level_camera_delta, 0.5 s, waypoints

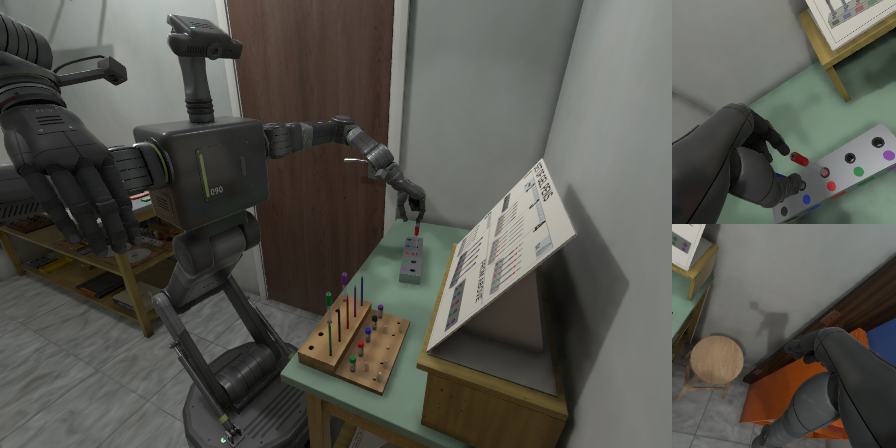R -278 152 341, 0 100 0, 80 0 -61, 96, tips 15 -12 123, 21 106 124, 4 106 125, -13 107 122, -28 104 102. L 240 418 940, 6 100 -2, -96 6 28, 13, tips 15 -27 125, 15 -66 125, 7 -44 74, -10 -40 66, -21 -40 59. Base. Camera 589, -1 42 91, 100 2 0

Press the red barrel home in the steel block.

R500500500 L500505501500500500501t500500500i500500500m500500500r500500500l500500500 B500500500
